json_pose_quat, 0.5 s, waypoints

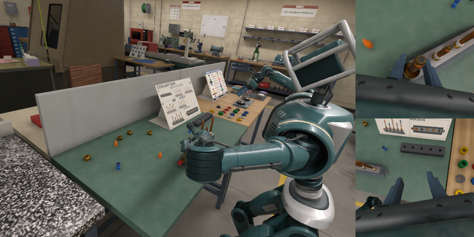R 401 -404 264, 58 21 -79, 35 -94 1, 50. L 462 120 64, 54 -44 -72, -65 -76 -2, 36. Base. Camera 116 833 586, 46 -78 -42, -83 -54 10
{"right": {"position": [0.401, -0.404, 0.264], "rotation": [0.052, -0.930, -0.170, -0.321], "gripper": 0.050}, "left": {"position": [0.462, 0.120, 0.064], "rotation": [0.123, 0.869, -0.321, 0.356], "gripper": 0.036}, "base": [0.000, 0.000, 0.000]}

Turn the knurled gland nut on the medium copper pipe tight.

{"right": {"position": [0.400, -0.404, 0.264], "rotation": [0.053, -0.930, -0.170, -0.322]}, "left": {"position": [0.435, 0.144, 0.064], "rotation": [0.124, 0.868, -0.323, 0.356]}}
